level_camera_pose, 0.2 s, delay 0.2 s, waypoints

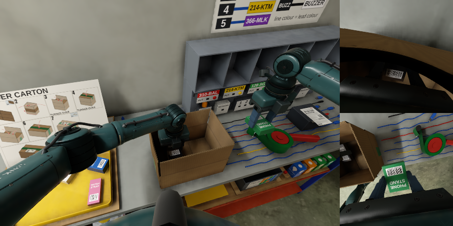R 298 405 378, 0 100 -1, 96 0 27, 53. L 13 596 400, -1 100 5, 96 0 27, 58. Base. Head 0 44. Camera 656, 0 70 72, 100 0 0
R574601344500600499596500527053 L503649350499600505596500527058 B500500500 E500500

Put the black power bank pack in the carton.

R574602344500600499597500526044 L503656350499600507596499527048 B501500500 E504499
